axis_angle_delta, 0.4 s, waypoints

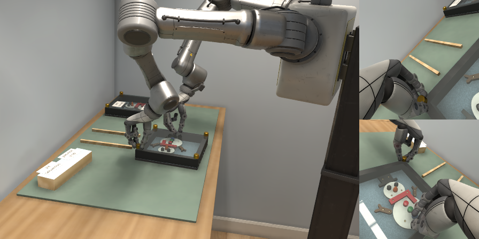R 509 15 70, -25 5 -97, 73 66 -16, 4, tips 17 40 134, 25 61 135, 7 60 135, -11 43 72. L 556 223 69, 0 1 -100, -100 -2 0, 8, tips 16 -35 135, 26 -60 135, 7 -60 135, -12 -46 61. Base. Camera -135 1256 635, 43 -83 -35, -88 -48 6

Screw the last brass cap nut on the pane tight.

right position: 0.0 0.0 -0.5; rotation: 0.26 0.96 0.13 0.2; gripper: 1.3; thumb: 0.0 0.0 0.0; index: 0.0 0.0 0.0; middle: 0.1 1.9 0.7; ring: 0.0 0.0 0.0
left position: 0.1 0.1 0.4; rotation: -0.31 0.04 -0.95 2.2; gripper: 0.0; thumb: -0.3 -2.1 -0.7; index: -0.3 1.2 -0.5; middle: -0.1 0.9 -0.5; ring: 0.0 0.0 0.0
base: 0.0 0.0 0.0
